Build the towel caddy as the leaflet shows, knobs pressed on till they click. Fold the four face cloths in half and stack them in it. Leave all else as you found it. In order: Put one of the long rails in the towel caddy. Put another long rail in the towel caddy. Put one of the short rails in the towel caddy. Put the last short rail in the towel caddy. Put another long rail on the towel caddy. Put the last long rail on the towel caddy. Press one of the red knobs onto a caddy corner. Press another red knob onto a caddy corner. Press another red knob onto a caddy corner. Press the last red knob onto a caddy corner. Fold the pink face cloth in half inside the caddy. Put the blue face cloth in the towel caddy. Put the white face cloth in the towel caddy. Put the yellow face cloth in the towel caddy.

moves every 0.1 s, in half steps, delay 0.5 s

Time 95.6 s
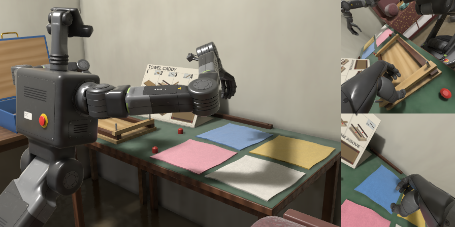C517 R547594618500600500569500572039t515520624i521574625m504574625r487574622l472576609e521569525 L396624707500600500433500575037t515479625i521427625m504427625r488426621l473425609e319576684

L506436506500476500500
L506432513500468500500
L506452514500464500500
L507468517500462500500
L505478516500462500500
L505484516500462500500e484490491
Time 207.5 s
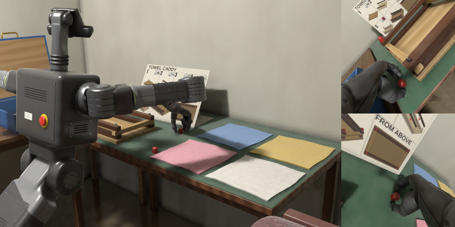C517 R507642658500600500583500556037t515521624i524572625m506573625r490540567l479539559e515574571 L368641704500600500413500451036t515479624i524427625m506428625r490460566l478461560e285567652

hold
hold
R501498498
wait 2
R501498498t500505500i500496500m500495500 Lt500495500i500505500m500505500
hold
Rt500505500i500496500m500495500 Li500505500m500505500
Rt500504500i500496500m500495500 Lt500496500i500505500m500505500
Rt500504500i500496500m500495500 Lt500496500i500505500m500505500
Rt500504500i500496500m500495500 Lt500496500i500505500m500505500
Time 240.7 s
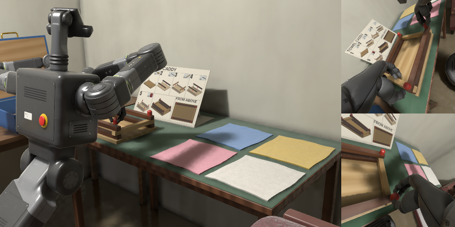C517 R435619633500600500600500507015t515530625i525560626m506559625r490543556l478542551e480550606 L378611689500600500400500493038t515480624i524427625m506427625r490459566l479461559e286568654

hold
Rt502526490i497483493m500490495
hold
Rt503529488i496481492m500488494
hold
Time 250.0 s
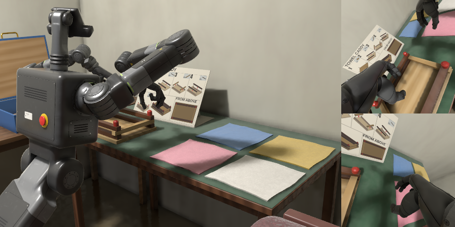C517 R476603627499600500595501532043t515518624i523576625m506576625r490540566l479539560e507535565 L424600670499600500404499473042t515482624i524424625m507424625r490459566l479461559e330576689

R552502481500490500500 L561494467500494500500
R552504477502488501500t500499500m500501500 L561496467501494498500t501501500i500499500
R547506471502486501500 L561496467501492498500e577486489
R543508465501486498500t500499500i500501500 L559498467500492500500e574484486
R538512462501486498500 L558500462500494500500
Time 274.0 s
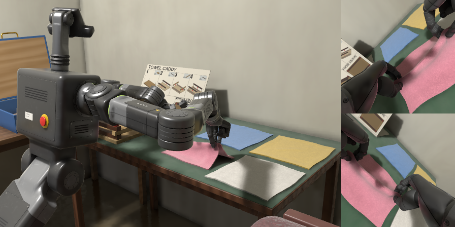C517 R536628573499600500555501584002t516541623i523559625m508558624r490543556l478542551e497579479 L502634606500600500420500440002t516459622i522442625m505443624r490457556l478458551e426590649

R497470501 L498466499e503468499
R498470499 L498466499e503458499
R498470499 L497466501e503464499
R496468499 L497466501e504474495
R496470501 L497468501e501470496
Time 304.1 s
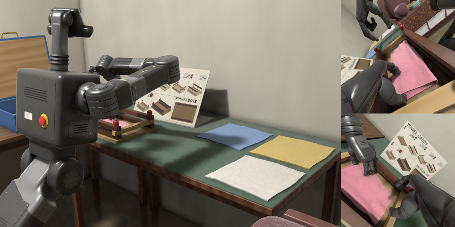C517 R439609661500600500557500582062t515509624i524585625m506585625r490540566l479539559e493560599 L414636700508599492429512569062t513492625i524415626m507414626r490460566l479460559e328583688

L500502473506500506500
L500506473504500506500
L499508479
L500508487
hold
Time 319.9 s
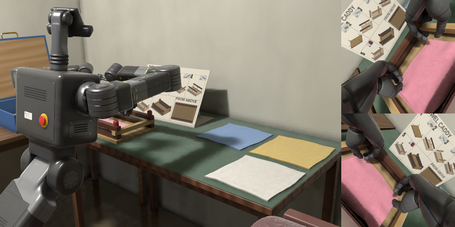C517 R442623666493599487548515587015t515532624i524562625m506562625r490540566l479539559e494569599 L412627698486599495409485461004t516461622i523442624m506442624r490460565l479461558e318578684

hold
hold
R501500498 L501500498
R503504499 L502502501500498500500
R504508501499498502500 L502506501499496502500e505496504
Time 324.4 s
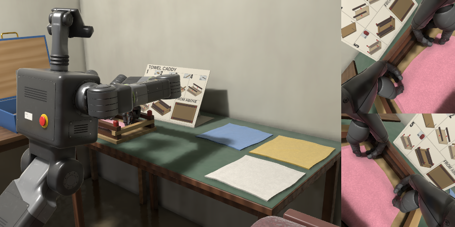C517 R444637669492598484546518587014t515532624i524561625m506561625r490540566l479539559e494577600 L415637700484598491414482453013t515468624i524439626m507439625r490460566l478461559e323581686

R492500491 L492500491
R494500492 L492500491i500501500
R494500492 L492500491
R494500492 L492500493
R494498492i500500499 L492498493
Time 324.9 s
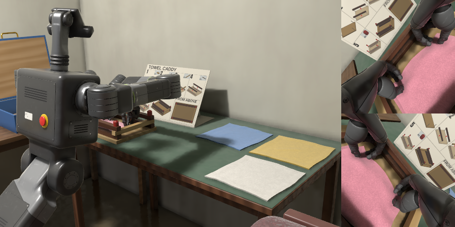C517 R443637668492598484546518587014t515532624i524561626m506562625r490540566l479539559e494577600 L413637698484598491414482453014t515467624i524438625m507438625r490460566l478461559e321580685

R494500492m500499501 L492498491m500501500
L494500492
Rm500499500 L496500494
hold
Lm501499500
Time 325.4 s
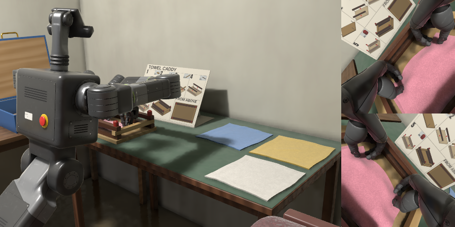C517 R441637667492598484545518587014t515532624i524561626m506562625r490540566l479539559e494577600 L412637697484598491414482453014t515467624i524439625m506438626r490460566l478461559e320580685

R499498497m500501500
Ri500500501 Li501500500
R499500497 L497500495m500499500
L496500494
R499500496 L494500492
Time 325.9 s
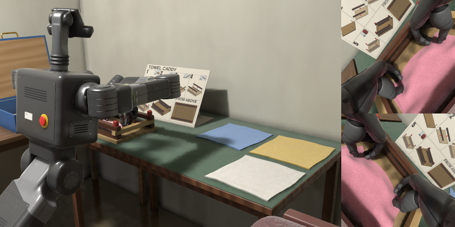C517 R441637667492598484545518587013t515532624i524561625m506560625r490540566l479539559e494577600 L410637696484598491414482453013t515467624i524439625m506439625r490460566l478461559e319580684

R499500496 L494500492
R499502496505500497500 L496500494504500495500i499499500
R498502493513500494500 L496500494506500487500
R498500493515500492500 L496500494507500485500
R498500493513500492500i501501500 L497502497509500486500i500499501
R499502496510500495500 L499502497507500490500
R501502498509500497500 L499500497505500491500
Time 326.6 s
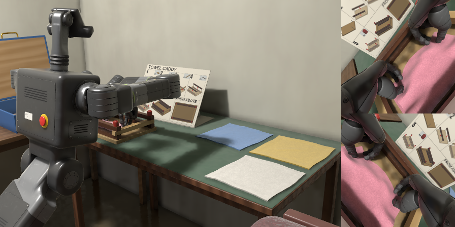C517 R440637666492598484545518587014t515532624i524561626m506561625r490540566l479539559e494577600 L409637695484598491414482453013t515467624i524439625m507439625r490460566l478461559e318580683

R503500499 L502500501502500494500
R506500502503500499500i500501500 L506502502
R509502505 L509502505t501500500m499500501
R511502506t499501500 L511500506
R510500503 L511500506
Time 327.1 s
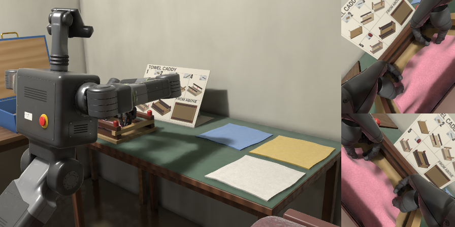C517 R440637666498600495546506589014t515533624i524561625m506561625r490540566l479539559e494576600 L409637695495600497412494452013t515468624i524439626m507439625r490460566l478461559e312580680

R510500503 L511500506t500498500i500499500m500499500
R511500504i500502500 L509500505
R511500504 L509500505
R511500504 L509500505t500498500
R510500503i499501501 L509500505m501499500
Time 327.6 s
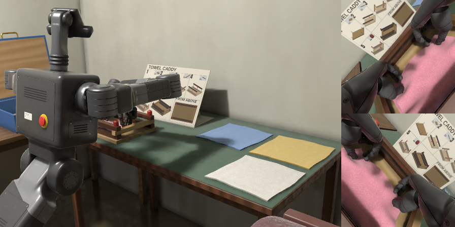C517 R441637667498600497546503589014t515532625i524561625m506561625r490540566l479539559e494577600 L410637696497600498412496452014t515469624i523439626m506439626r490460566l478461559e312580680

R510500503 L509500505t500498499i501500499
R510500503 L510500503
R511500504 L510500503t500498499
R511500504t500502499i501500500 L509500505t500498500
R510500503 L509500505i499499501
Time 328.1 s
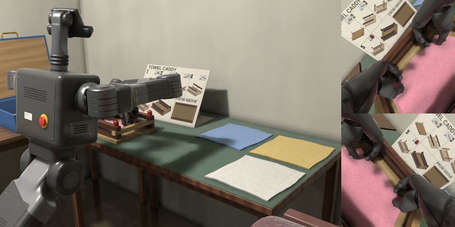C517 R443637668498600497546504589015t515532625i524562625m506561625r490540566l479539559e495576599 L412637697497600498412496452014t515468625i523439626m506439625r490460566l478461559e314581682

R508500502 L509500505t500495499i499501500m499502499r500500499
R506500502 Lt501493498i499503500m499504499r500500497l501500497
Lt500495498i500502499
Rt500501500 Lt500498500m500501500r500500497
R503500499 Lt500501500i500499500r500500497l500499498
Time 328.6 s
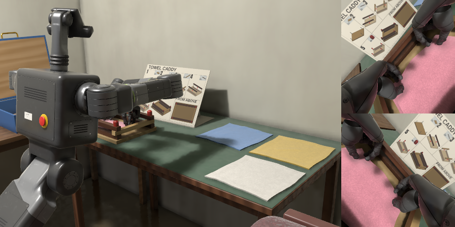C517 R445637669498600497546504589014t515532624i523562626m506561625r490540566l479539559e496576599 L414637699497600498412496452013t515467624i524439625m507439625r490460566l478461559e316581683

Ri500499500 Lt500502501r500499498
R503496499t500500501i500501500m500501500 L501496498500502500500l500499500
R501490496 L501490496500506500500t500504501i500498501m500497501r500500502l500500502
R499482496t500497500i500504500m500503500 L499480496503508499500t500509501i500494501m500493501r500501503l500501504
R499472496503502499500i500503500m500502500 L497472495503512499500t500509501i500494501m500492501r500501504l500502503
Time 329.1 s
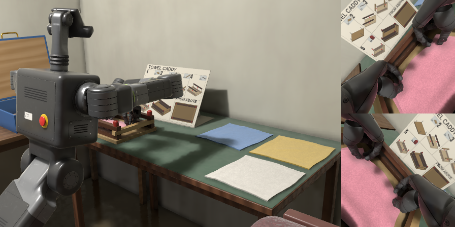C517 R445637670498600497546504589014t515533624i524561626m506561625r490540566l479539559e496576598 L415638700497600498412496452006t515463623i524441624m506442624r490460563l479461556e317582683

R497466495t500495500i500503500m500503500 L497468495501516498500i500496500m500495500l500501502
R498466493503502499500t500497500 L500470494501518498500t500506500i500495500m500495500
R501470492t500496500i500503500m500503500 L501474492501518498500t500504500i500497500
R501472492500504500500 L501480490501520498500t500506500i500494500m500494500
R503474490t500497500i500504500m500504500 L501484490501522498500t500503500i500497500m500497500
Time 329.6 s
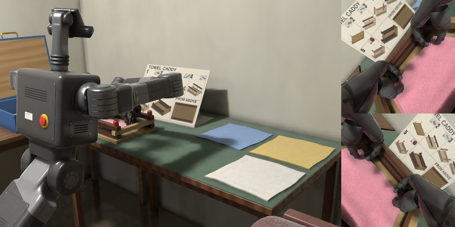C517 R446635670498600497546503589017t515532625i524563625m506563625r490540566l479539559e496575598 L415635699497600499410497456017t515468624i523437626m506437625r491460564l479461558e317581683

R503476490t500498500 L502488488500524500500t500506500i500494500m500494500
R504478489501502498500t500497500i500503500m500504500 L502490486500526500500t500503500i500497500m500497500
R504478487503504499500t500497500i500502500 L503490484500526500500t500507500i500494500m500494500
R506478487t500496500i500503500m500503500 L503492484500526500500t500503500i500497500m500497500
R508480488500502500500 L503494484500526500500t500507500i500494500m500494500
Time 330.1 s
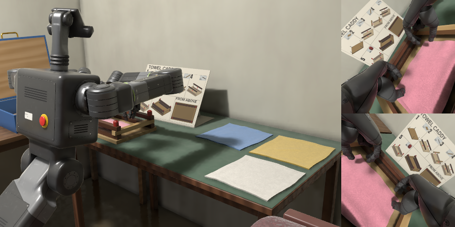C517 R445627669499600498548502587026t515526624i524567625m506567625r490540566l479539559e496571598 L415629698499600499404499472032t515477625i523430626m506429625r491460566l479461559e315579682

R508482488500502500500t500496500i500504500m500503500 L503494484500526500500t500503500i500497500m500497500
R507482485500504500500 L503494484500526500500t500507500i500493500m500494500
R507482485t500496500i500504500m500504500 L503494484501526498500t500503500i500497500m500497500
R507482485500502500500i500502500 L503494484501526498500t500507500i500493500m500494500
R507482485500502500500t500496500i500503500m500504500 L503494484500526500500t500503500i500497500m500497500e511496506
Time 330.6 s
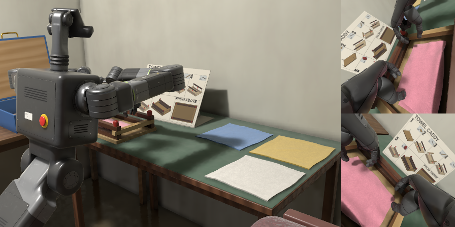C517 R447622666500600499550501586035t515522624i524572626m506572625r490540566l479539559e498568596 L416627695499600500400499495045t515483625i523423626m506422625r491460566l479461559e316579683

R507480485500504500500 L503494484500526500500t500507500i500493500m500493500
R509482486t501497500i500503500m500503500 L502494486500526500500t500504500i500497500m500496500
R509482486500504500500 L503496484500526500500t500507500i500494500m500493500
R509482486t500497500i500504500m500503500 L505496485500526500500m500496500
R507482485503502499500t500497500 L505498485500526500500t500506500i500494500m500494500
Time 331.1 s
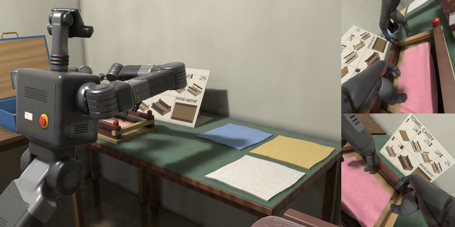C517 R448618663500600499552501585044t514517624i524576626m506576625r490540566l479539559e499565594 L417627691500600500402499518061t515491625i524415626m506415625r491460566l479461559e317580683

R507482485503502499500t500496500i500504500m500504500 L505500485500526500500t500505500i500495500m500495500
R509480484500504500500 L505504485500524500500t500506500i500494500m500494500
R512478481t500496500i500503500m500504500 L507508485500526500500t500505500i500495500m500495500
R516478478500502500500m500502500 L512514483500526500500t500505500i500495500m500495500
R520480477t500498500 L514520483500526500500
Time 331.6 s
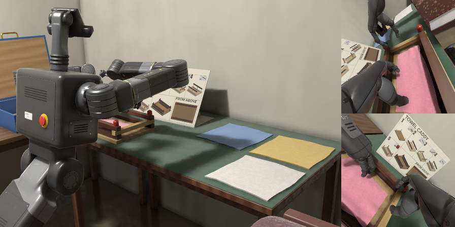C517 R450614660500600500555500584052t515513624i524581626m507581625r490540566l479539559e501563592 L417626688500600500409500541076t515499625i524408626m506407625r491460566l479461559e321580685

R525482474500502500500 L513526485500526500500
R524486476 L510528489500522500500
R518490483 L507526492
R510494489 L504518495502504501500
L501508498
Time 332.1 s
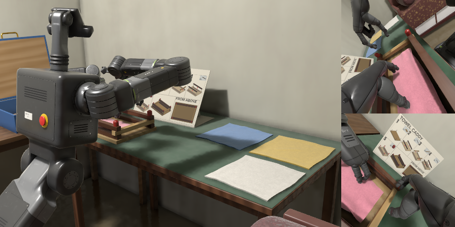C517 R454609656500600500557500582062t515508624i524585626m507585625r490540566l479539559e503560588 L419629685500600500420500560094t515508624i524398626m506399626r491460566l479461559e326582687

R501496496
hold
hold
R511498493 L501484496500496500500t500499500i500501500m500501500e497488501
R522498490 L501468496500494500500t500497501m500502500
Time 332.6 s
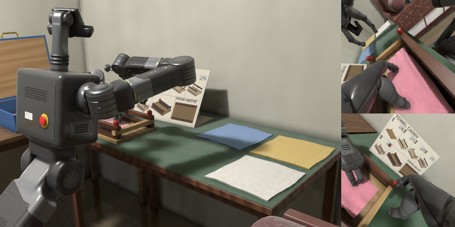C517 R458607652500600500557500582062t515508624i524585626m507585625r490540566l479539559e507559583 L421635683500600501429499570095t515508624i524398626m506398626r491460566l479461559e331585688

R536498486 L501450496500490500500t500496501m500501500
R543498484 L504440495500488500500t501490502i500503501m500504500r499499499l500499499
R548500482 L509438492500486500500t500497500i500504500r499500500l501500500
R550500482 L513438492498484499500t500496501i500504501
R550498482500502500500 L523442488498480499500t500504499i500499499r500500501l500500501
R547498484 L532448485500476500500t500500499i500502499m500504500
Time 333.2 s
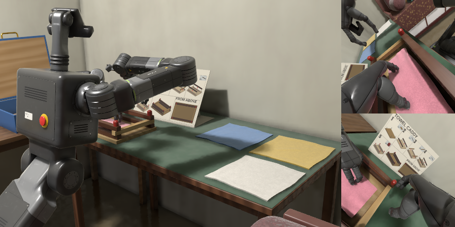C517 R460607651500600500557500582062t515508624i524585626m507585625r490540566l479539559e508559581 L422632683500600501427499569093t515507624i524399626m506399626r491460566l479461559e331584689

R547498484 L542462482500476500500t500501499i500502499
R548498482 L549470480500476500500t500499499i500504500m500504500e530482510
R548498482 L553476479501476498500t500497500i500503500
R548498482t500501500 L553478479501474498500t500495501m500502500r500500499l501500499
R548498482 L553478479500474500500t500499500m500502500r501500500l501500500
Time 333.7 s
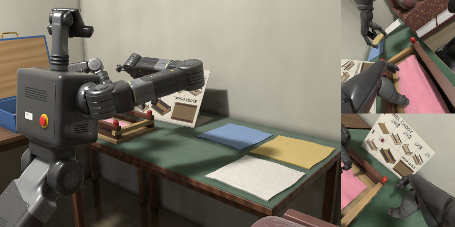C517 R472607648500600500558500582062t515508624i524585626m507585625r490540566l479539559e514561571 L424618682500600500418500558084t515501626i524403626m506403626r490460566l479461559e331579689

R548498482 L553478479500474500500t500497500i500503500m500503500r501500500
R547498484 L555480480502476501500t500499499r500500501
R547498484500502500500 L555482480502476501500t500498500i500504500m500503500
R547500484 L555484480500476500500t500500499i500501500m500501500r499500500
R545504483 L555488480501476498500t500493500i500504500m500504499r500500498l500500499e552478500
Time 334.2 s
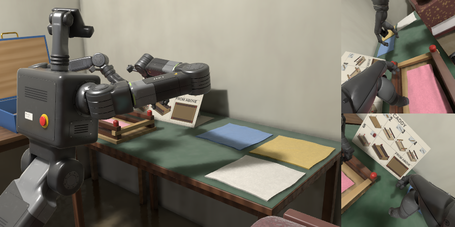C517 R484607644500600500558500582062t515508624i524585626m507585625r490540566l479539559e518562560 L437610677500600500408500538077t515499625i523407626m506407626r490460566l478461560e339575691

R545506483 L557494480501476498500t500499500i500501500m500501500r500500499l500501500
R545508483 L559498481501476498500t500497500i500502500m500502500l500501500
R546510481 L560504484500478500500t499500500r500500501l500500501
R545510483 L559506485500480500500t500501500i501500500m501500500
R543510482501502498500 L557510485501480498500t500499500m501500500
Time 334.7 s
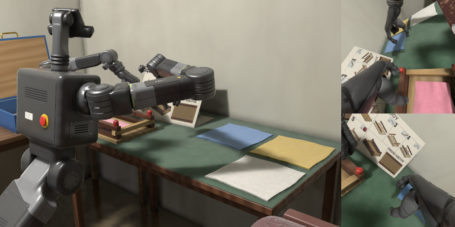C517 R497607640500600500558500581061t515509624i524585626m507585625r490540566l479539559e521564550 L451606673500600500401500517071t515497625i523411625m506411626r490460566l479461560e353571693

R543512484 L556510484501480498500t500499500i500500499m500501500
R543512482 L556510484501480498500t500494500i499502500m499503500r500500499l500500499
R543510482 L557510485502480501500t500499500i500501500m499501500r499500500
R543510482 L557510485502480501500r499500500
R543512484 L557510485501480498500r500500501e565494475
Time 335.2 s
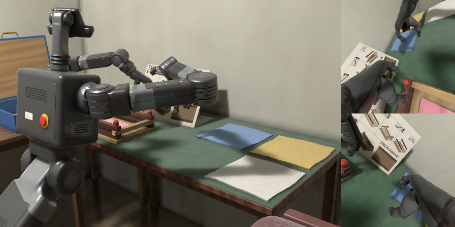C517 R509610636500600500558500581061t515509624i524585626m507585625r490540566l479539559e522567541 L467606668500600500400500497065t515493624i524413625m506413625r490460566l479461560e368568692

R543512484502502501500 L557510485501480498500l501500500
R541512484 L557510485501480498500t500499500i500501500
R543512484 L556510484500480500500t500499500m500501500
R543512484 L555514486500480500500
R543514484 L552518487501480498500
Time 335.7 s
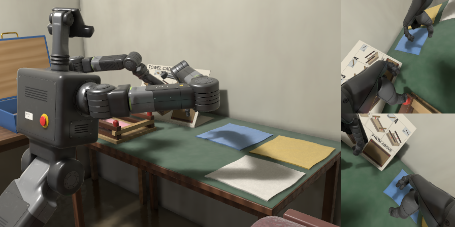C517 R521613632501600500559500581061t515509624i524585626m507585625r490540566l479539559e522570534 L482610665499600500402499479061t515491625i524414625m506415625r490460566l478461559e384568687

R540518486 L550526489501482498500
R536522486 L545534491501484498500
R533528488 L538542491501486498500
R528534490 L533546494501488498500e540520467
R523536493e500506500 L529546495500490500500
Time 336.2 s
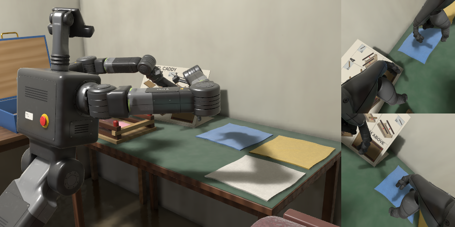C517 R533617628500600501560500580061t515509624i524585626m507585625r490540566l479539559e521572528 L497613661499600500408499462061t515491624i524415625m506415625r490460566l479461559e400568679

R516528495 L522536497500492500500
R509518497 L513524498501494498500
L504512499
hold
hold
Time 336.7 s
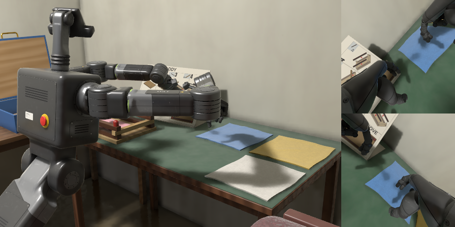C517 R543624624500600500560500580061t515509624i524585626m507585625r490540566l479539559e521575525 L509623659500600500414500449061t515491624i524415625m506415625r490460566l479461559e412573671

R498498499
hold
hold
hold
R496496501 L495496503
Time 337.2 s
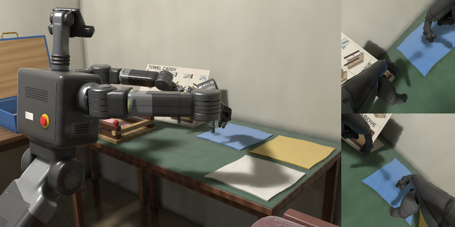C517 R546629624500600501560499580061t515509624i524585626m507585625r490540566l479539559e521575525 L513629658500600500416500446061t515491624i524415625m506415625r490460566l479461559e415576667

R493496502 L493496502
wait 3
L498498499 B502498500
B508492500
B518481500
B529471500
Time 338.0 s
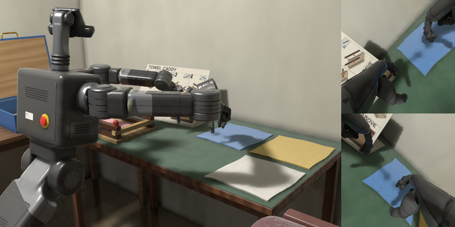C517 R545629624500600501560499580061t515509624i524585626m507585625r490540566l479539559e521575525 L513629659500600500416500446061t515491624i524415625m506415625r490460566l479461559e415576668

B537463500
B540460499
B540460500
B537463500
B530469500
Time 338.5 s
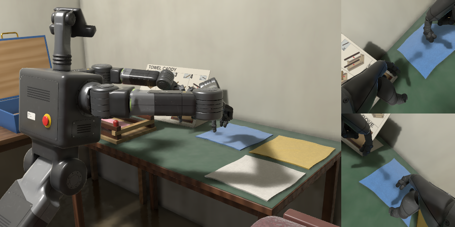C517 R549628624501600501560499580061t515509624i524585626m507585625r490540566l479539559e526575526 L517628659501600500416501446061t515491624i524415625m506415625r490460566l479461559e420576668

B521478500
B510489500
hold
hold
hold
